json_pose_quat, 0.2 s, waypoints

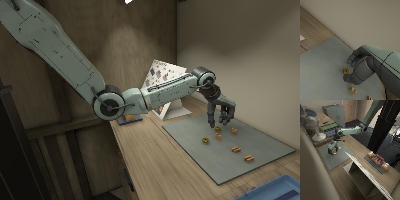R 725 152 882, 0 1 -100, 93 36 0, 40, tips 20 26 149, 31 86 150, 8 86 150, -13 48 80. Base. Camera 383 -501 1277, 6 93 -37, 99 -9 -7
{"arm": {"position": [0.725, 0.152, 0.882], "rotation": [0.001, -0.565, -0.825, -0.002], "gripper": 0.040, "thumb": [0.020, 0.026, 0.149], "index": [0.031, 0.086, 0.150], "middle": [0.008, 0.086, 0.150], "ring": [-0.013, 0.048, 0.080]}, "base": [0.000, 0.000, 0.000]}

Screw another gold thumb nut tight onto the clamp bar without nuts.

{"arm": {"position": [0.726, 0.152, 0.875], "gripper": 0.034, "thumb": [0.020, 0.031, 0.149], "index": [0.031, 0.082, 0.150], "middle": [0.008, 0.081, 0.150], "ring": [-0.013, 0.048, 0.079]}}
